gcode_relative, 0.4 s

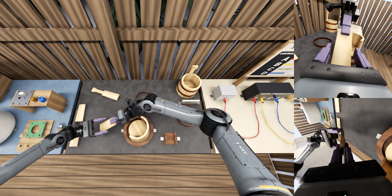R 376 204 1003, -22 78 -58, 15 -56 -81, 13. L 360 263 971, 26 -96 -12, -96 -26 0, 72. Base. Head 0 66. Camera 219 0 1708, 41 0 -91, 0 -100 0

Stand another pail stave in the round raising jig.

T1 G91 G1 X0.5 Y-8.3 Z5.2 A-1.1 B-0.5 C0.0 S0.0
T2 G91 G1 X-6.1 Y21.0 Z1.0 A0.5 B0.5 C1.0 S71.7
